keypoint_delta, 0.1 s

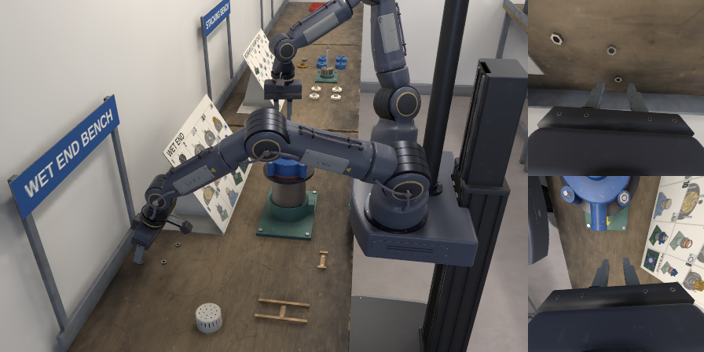R 39 636 1382, -1 100 0, -100 -1 3, 25. L -353 847 1016, -39 92 10, -24 0 -97, 42. Base. Camera 888, -2 52 85, 100 3 0

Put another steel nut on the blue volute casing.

R500500500500500500500500500 L494506505499498492489498494 B500500500
